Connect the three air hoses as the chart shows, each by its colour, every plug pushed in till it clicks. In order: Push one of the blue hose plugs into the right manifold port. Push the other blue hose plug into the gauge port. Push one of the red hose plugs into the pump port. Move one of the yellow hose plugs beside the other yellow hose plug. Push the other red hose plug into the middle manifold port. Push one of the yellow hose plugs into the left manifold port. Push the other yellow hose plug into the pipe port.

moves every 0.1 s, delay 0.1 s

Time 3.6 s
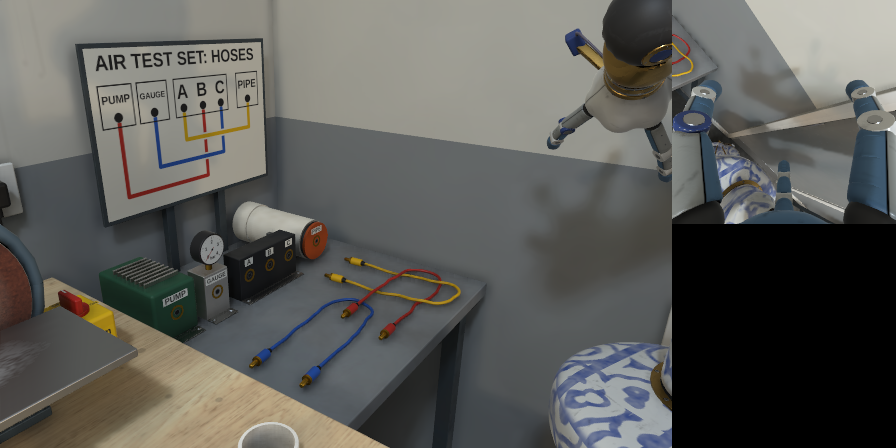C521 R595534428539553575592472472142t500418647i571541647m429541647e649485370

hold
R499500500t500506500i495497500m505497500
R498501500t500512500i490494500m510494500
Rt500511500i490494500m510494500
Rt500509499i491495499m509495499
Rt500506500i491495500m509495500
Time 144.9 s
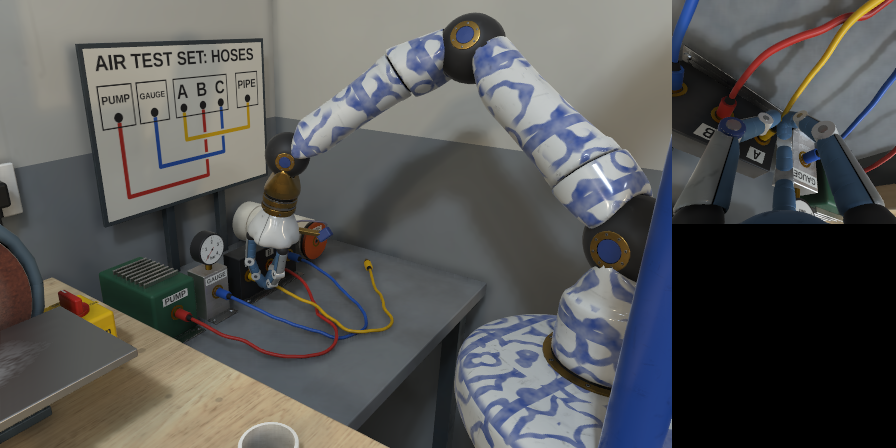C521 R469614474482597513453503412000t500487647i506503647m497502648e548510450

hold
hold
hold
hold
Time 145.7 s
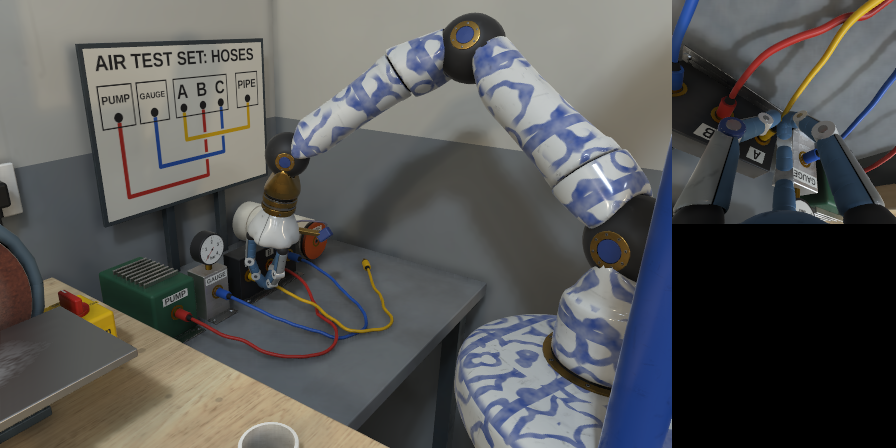C521 R469614474482597513453503412000t500487647i506503647m497502648e548510450

hold
hold
hold
hold
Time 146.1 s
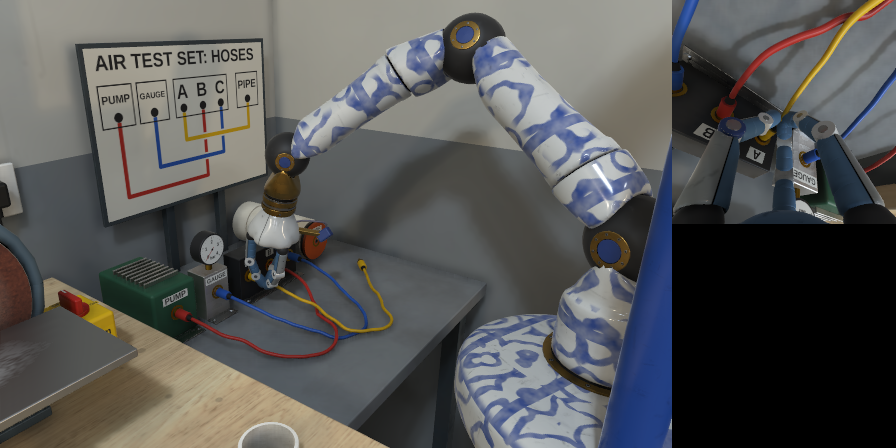C521 R469614474482597513453503412000t500487647i506503647m497502648e548510450

hold
hold
hold
hold
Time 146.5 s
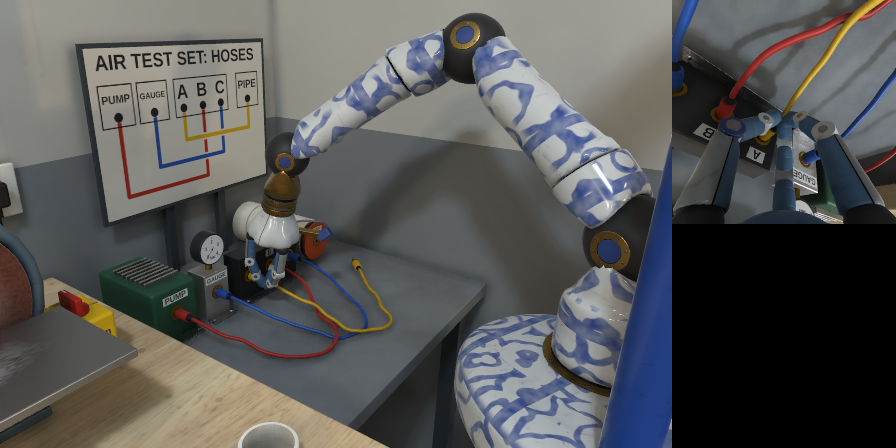C521 R469614474482597513453503412000t500487647i506503647m497502648e548510450

hold
hold
hold
hold
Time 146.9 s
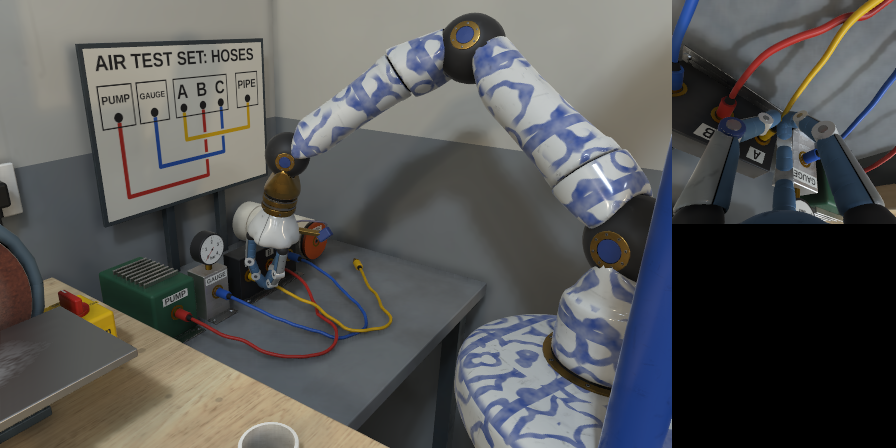C521 R469614474482597513453503412000t500487647i506503647m497502648e548510450

hold
hold
hold
hold
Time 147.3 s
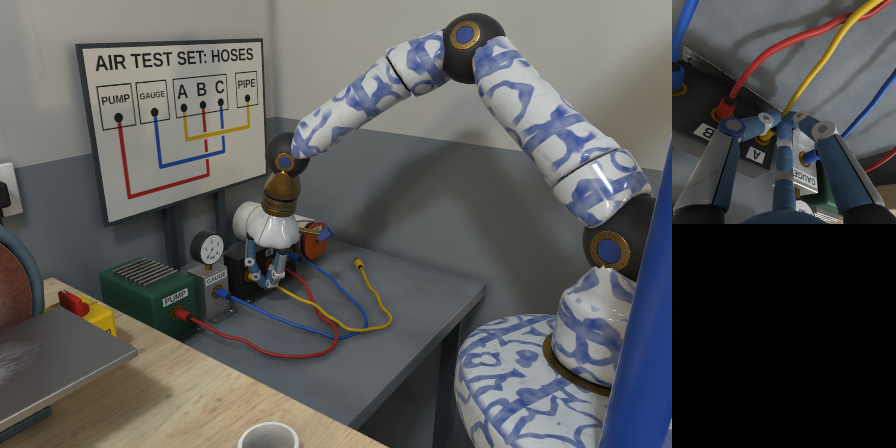C521 R469614474482597513453503412000t500487647i506503647m497502648e548510450

hold
hold
hold
hold
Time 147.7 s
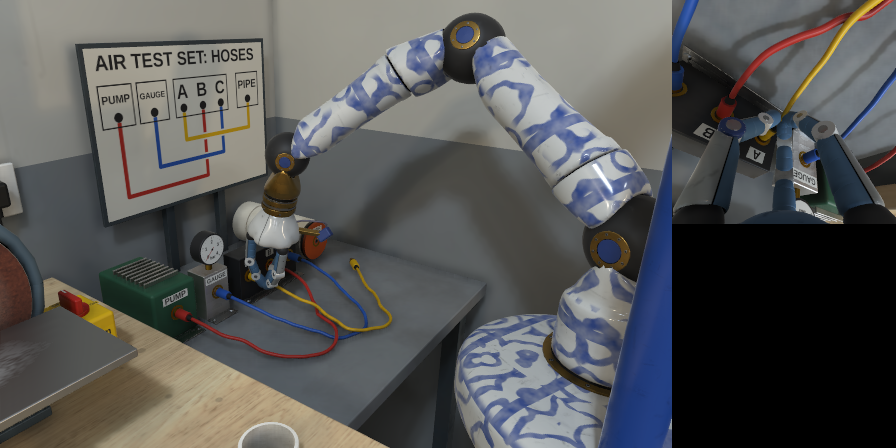C521 R469614474482597513453503412000t500487647i506503647m497502648e548510450

hold
hold
hold
hold
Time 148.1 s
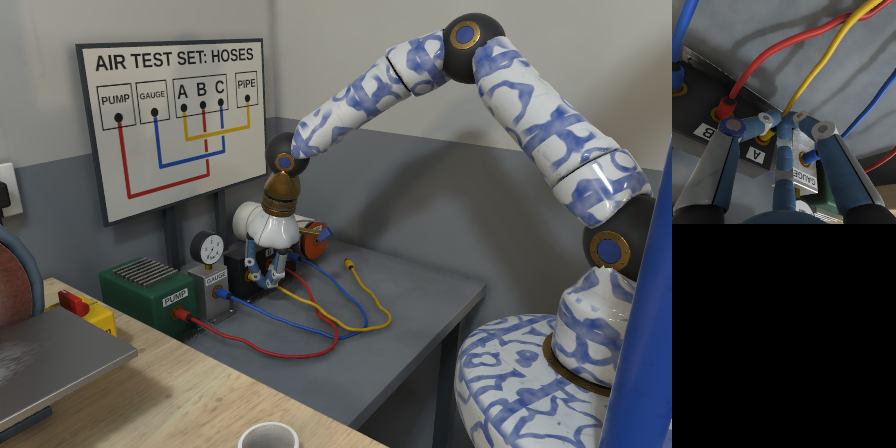C521 R469614474482597513453503412000t500487647i506503647m497502648e548510450

hold
hold
hold
hold
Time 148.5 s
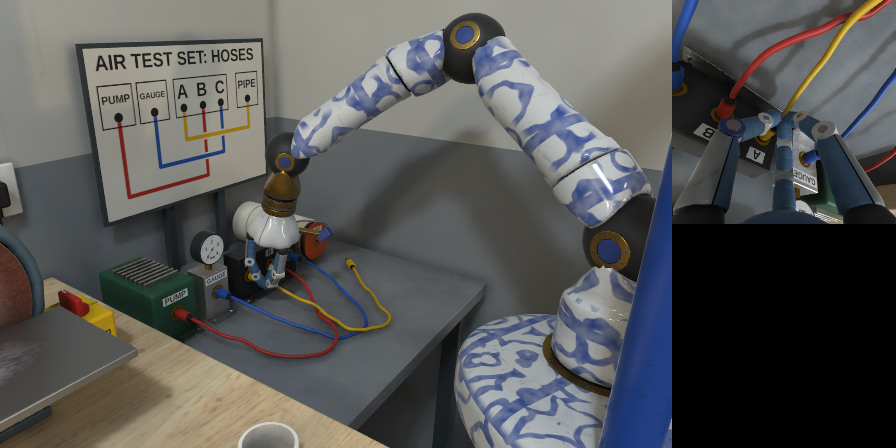C521 R469614474482597513453503412000t500487647i506503647m497502648e548510450

hold
hold
hold
hold
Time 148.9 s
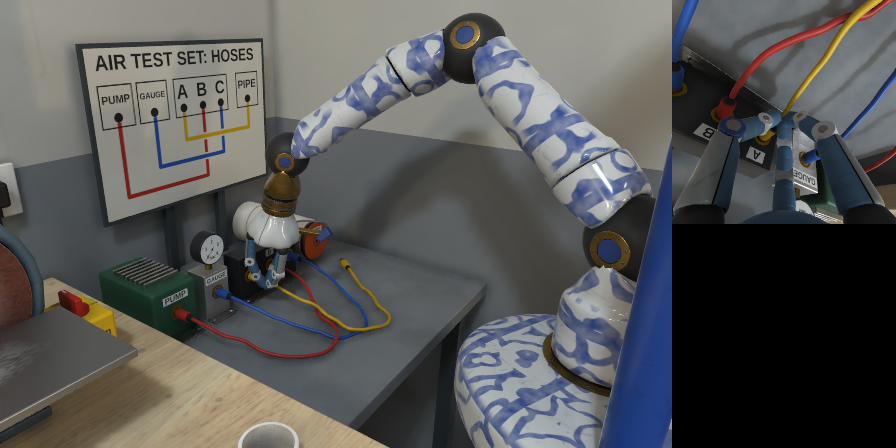C521 R469614474482597513453503412000t500487647i506503647m497502648e548510450

hold
hold
hold
hold
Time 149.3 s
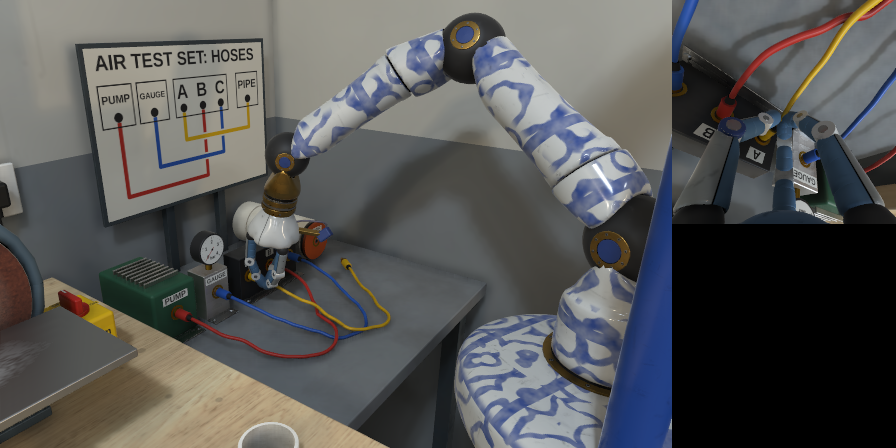C521 R469614474482597513453503412000t500487647i506503647m497502648e548510450

hold
hold
hold
hold
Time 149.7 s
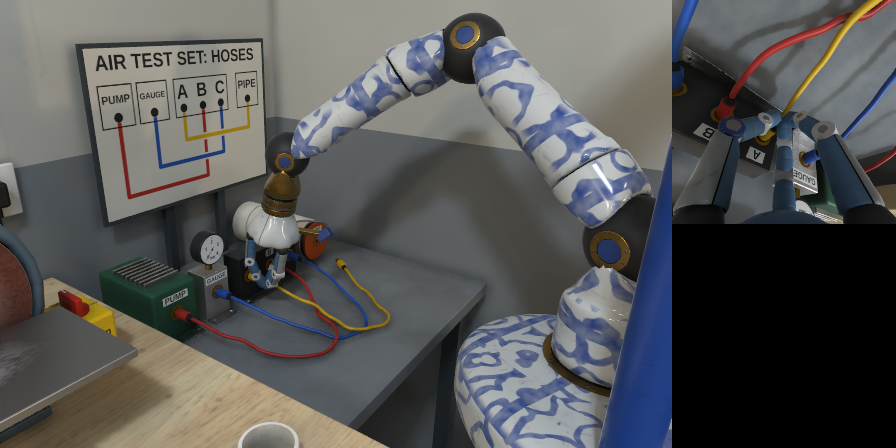C521 R469614474482597513453503412000t500487647i506503647m497502648e548510450

hold
hold
hold
hold
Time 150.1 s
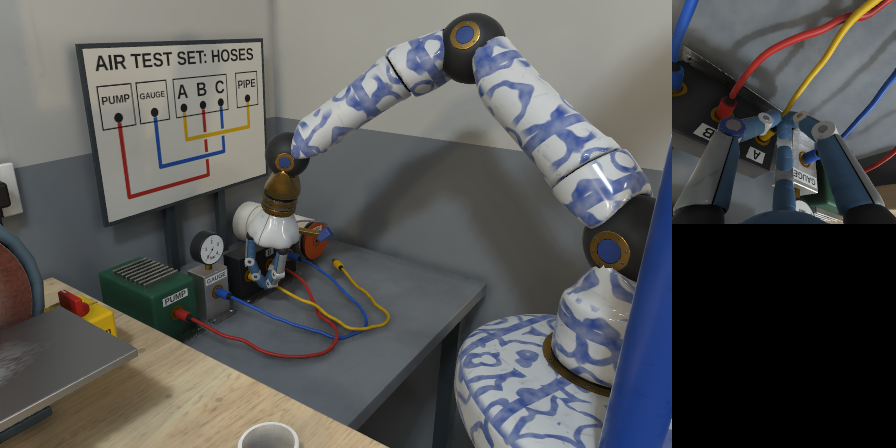C521 R469614474482597513453503412000t500487647i506503647m497502648e548510450

hold
R501500499t500530479i465480464m535479462
Rt500513491i484492485m514491484
Rt500496498i507505497m490505497
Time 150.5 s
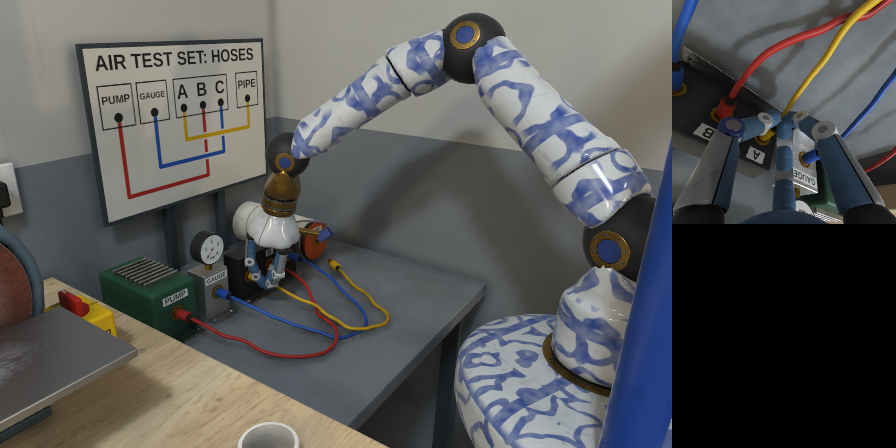C521 R469615474482597513453503412000t500487647i506503647m497502648e548510450

Rt500491500i513508500m484509499
Rt500491501i515508501m483509500
R501499500i512506502m489506501
Rt500499501i504502501m496502501
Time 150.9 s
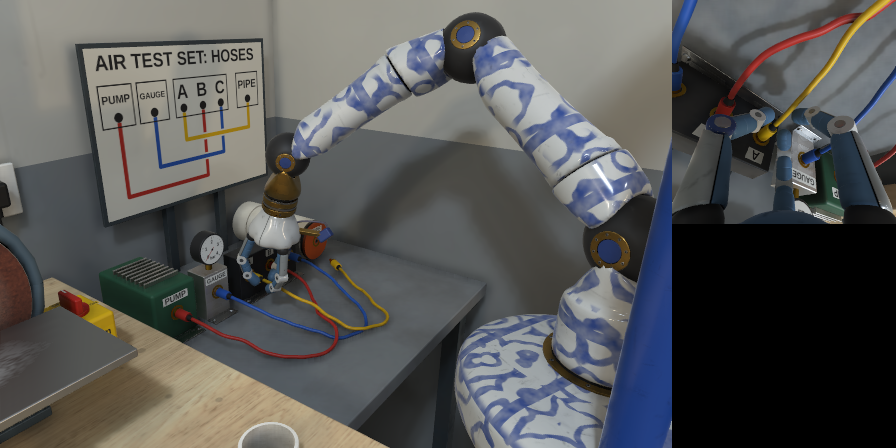C521 R470615474482597513453503412027t500478646i518511646m482511645e548510450

Rt500501500m500500501
R501499500i499499500
R501498499i499499500
R502497499
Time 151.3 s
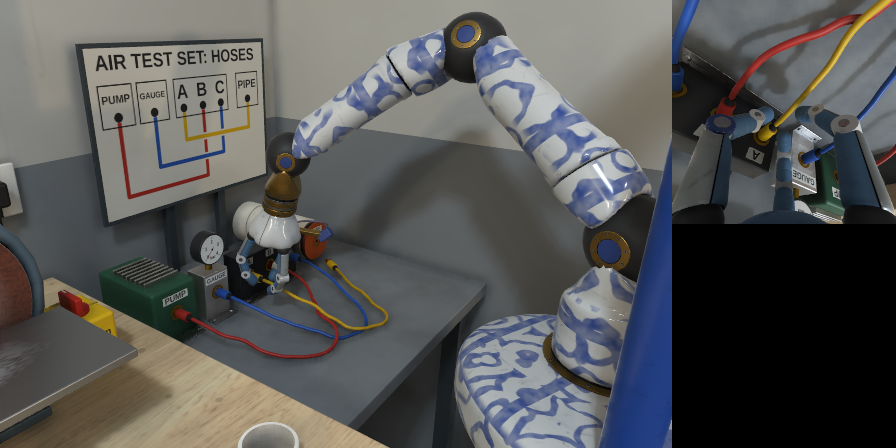C521 R470614474482597513453503412029t500478646i520511647m480511646e548510450

R503495498
R505489497
R508483495
R515477496501502502500
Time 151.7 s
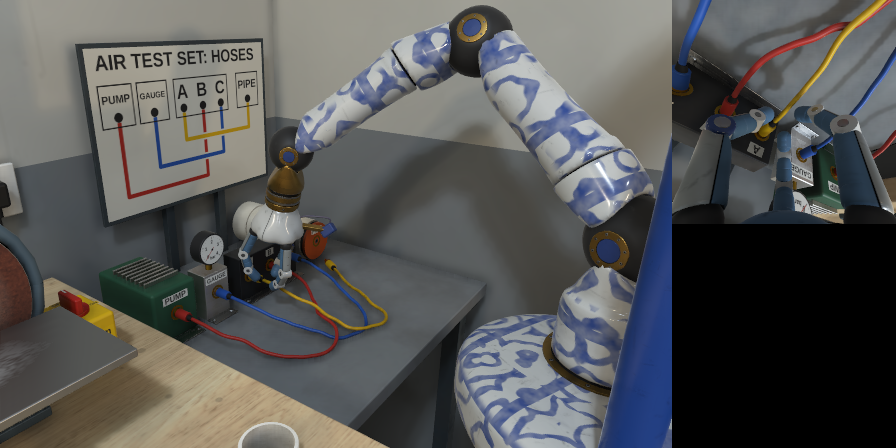C521 R471611473482597513453503412029t500478646i519511647m481511646e550508449

R524473499503505506500
R534477512506512512500
R543487527508519517500
R545495539505523516500
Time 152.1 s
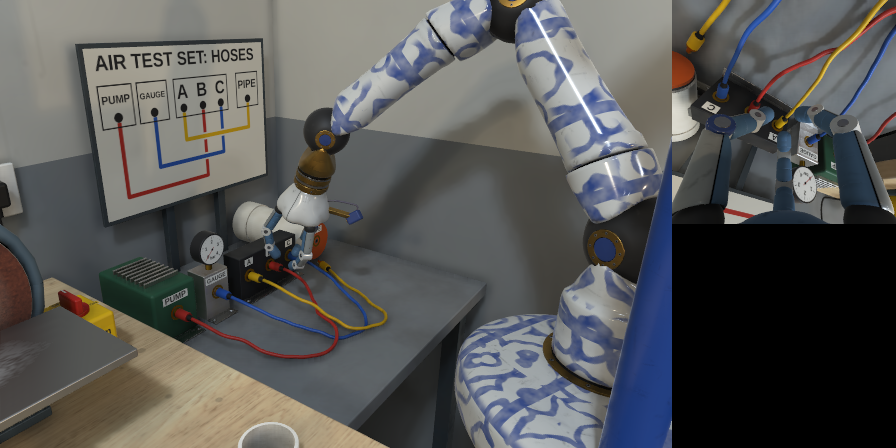C521 R485601478469591526439502421029t500478646i519511647m481511646e564492438

R543498546501524512500
R541501550496525505500
R540502551492525500500
R535506549486523493500
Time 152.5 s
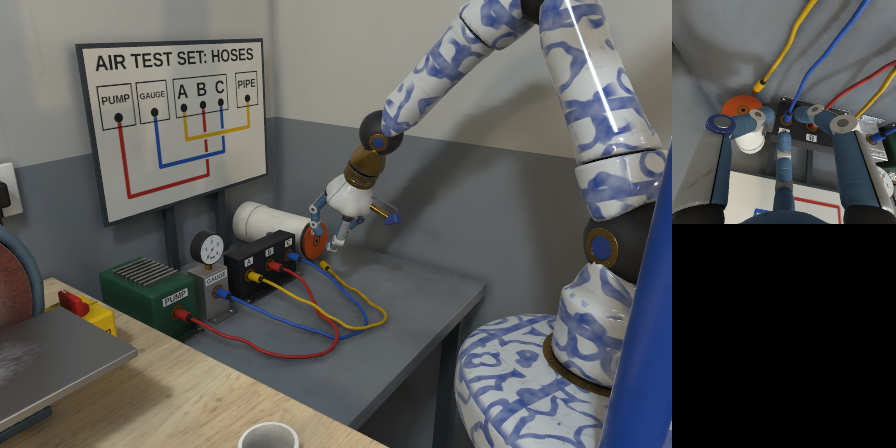C521 R504601498471590533415492449029t500478646i519511647m481511646e571491440

R530509542479520487500e509531547
R523513531477516485500
R518517522481512486500
R510518512489506491500
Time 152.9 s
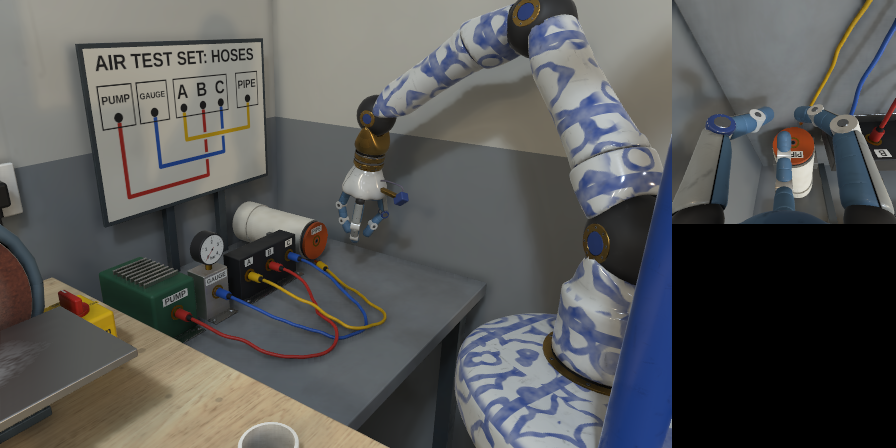C521 R514605511492599512404496472029t500478646i519511647m481511646e573501454

R503515504496502496500
R501509500
hold
hold
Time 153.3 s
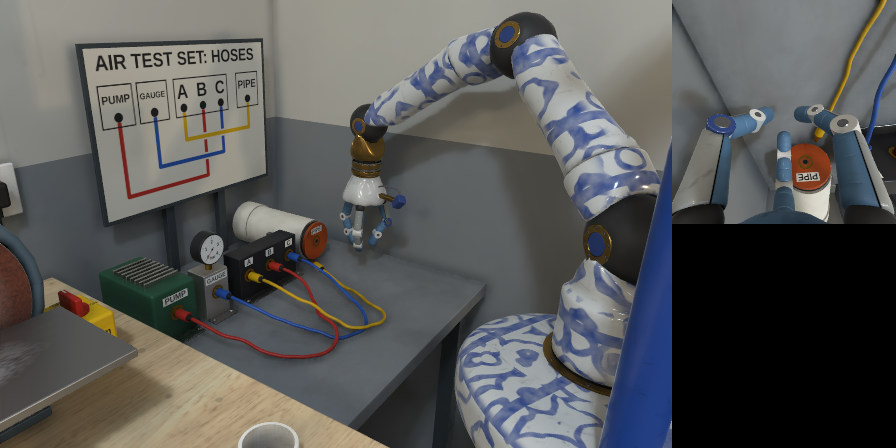C521 R516611513499600505403500475029t500478646i519511647m481511646e570509461

hold
hold
hold
hold
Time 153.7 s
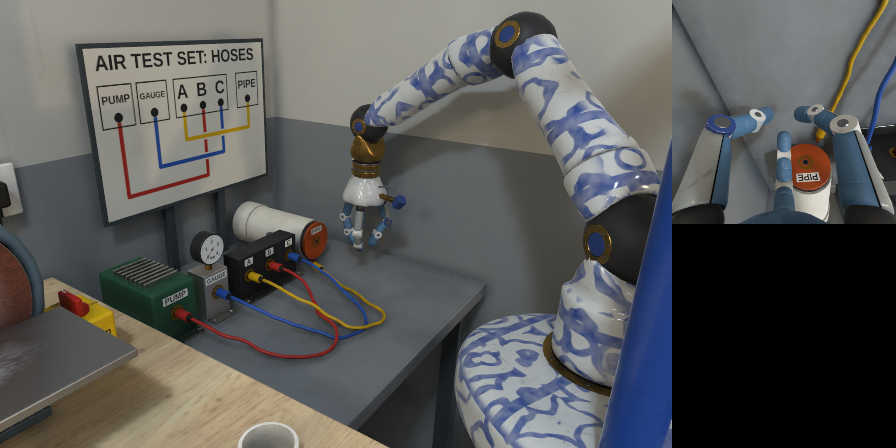C521 R516611513499600505403500475029t500478646i519511647m481511646e570509461

hold
hold
hold
hold
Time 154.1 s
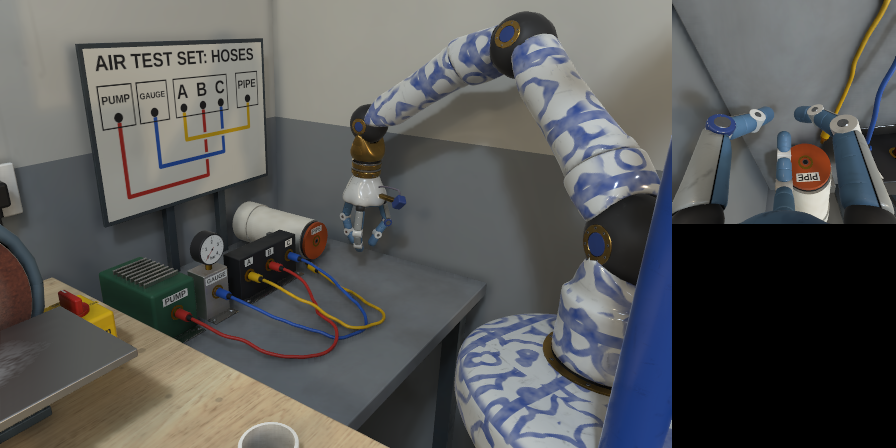C521 R516611513499600506403500475029t500478646i519511647m481511646e570509461

hold
hold
hold
hold
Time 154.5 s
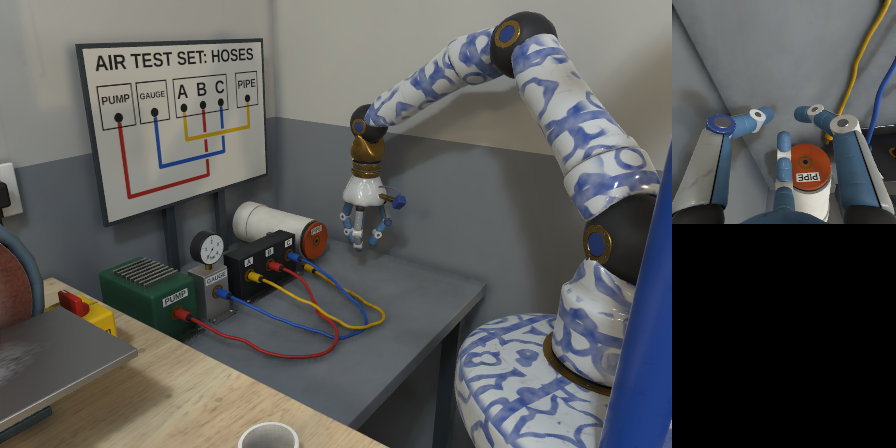C521 R516611513499600506403500475029t500478646i519511647m481511646e570509461

hold
hold
hold
R500496492504498503500
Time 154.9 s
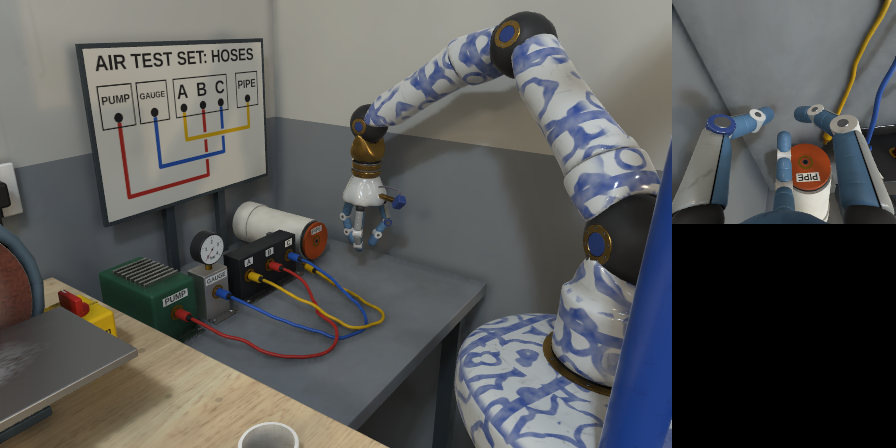C521 R516611513499600506403500475029t500478646i519511647m481511646e570509461

R500491482509495507500
R501485472513493509500
R501484465515491510500
R501486455513488508500
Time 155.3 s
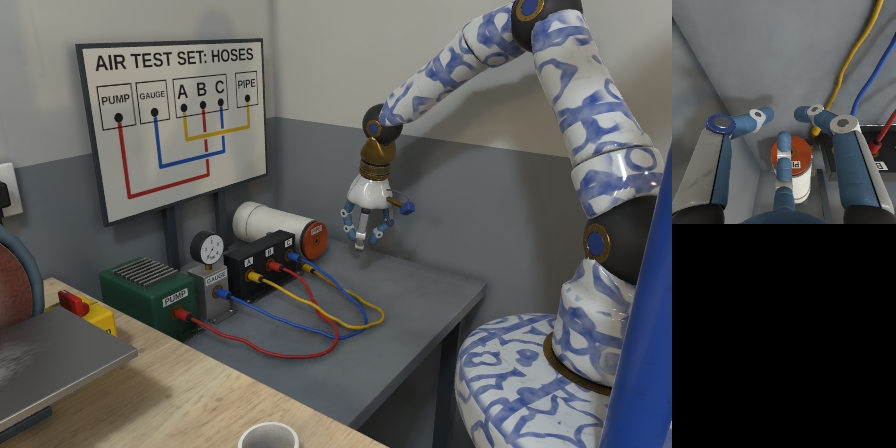C521 R516606503485596522407494465029t500478646i519511647m481511646e575495448

R500491447508486503500
R498503445497485494500
R497517448486485485500
R497529461484489485500
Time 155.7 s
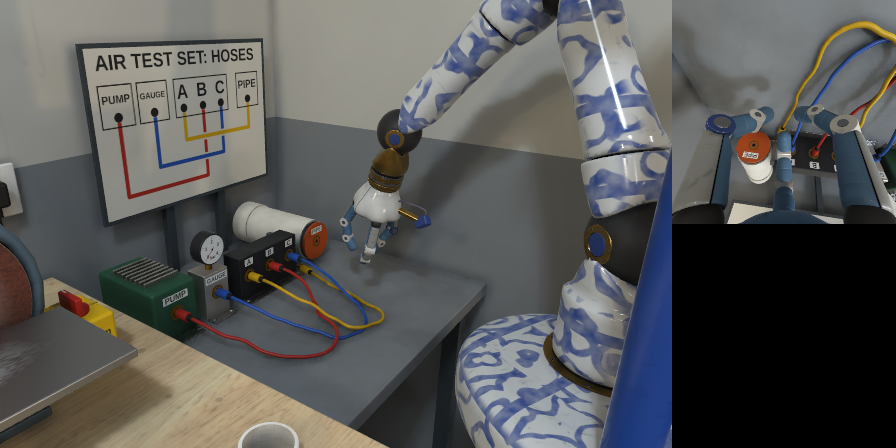C521 R515606480487598518416498446029t500478646i519511647m481511646e574489439

R498536475487492489500
R499535487493496494500
R499531496497499498500
R500522499
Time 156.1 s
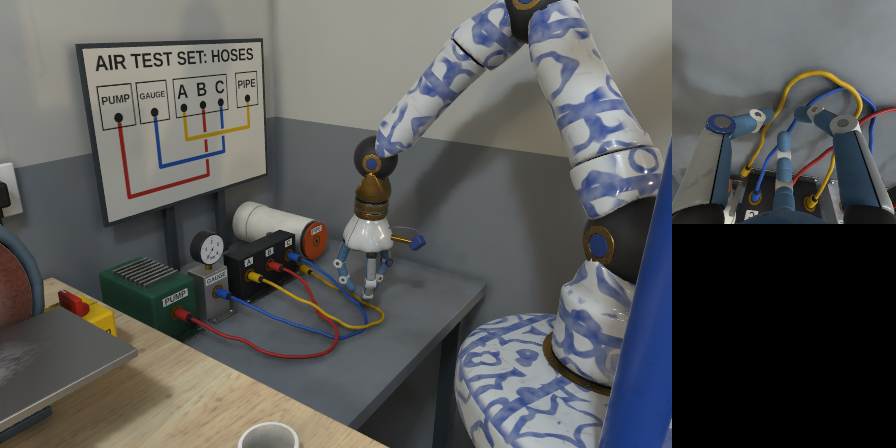C521 R515621473496600505420500440029t500478646i519511647m481511646e568498448

R501515500t500502500i498499500m502499500
R500507500t500505500i496498500m504498500
Rm504497500
Rt500505500i497498501m504497500
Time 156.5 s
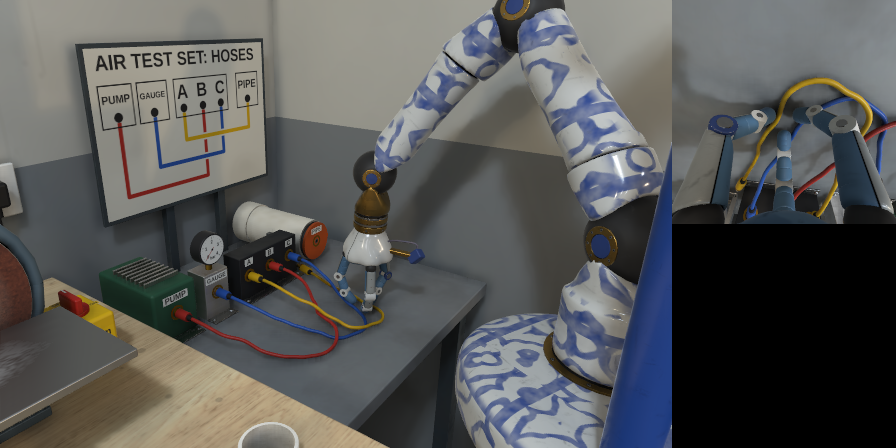C521 R515624473496600505420500440023t500481646i517510646m483510647e566499450

Rt500505500i497498501m504497500
Ri497498501m504498500
Rt500505500i497498501m505498500
Rt500505500i497498501m505498500
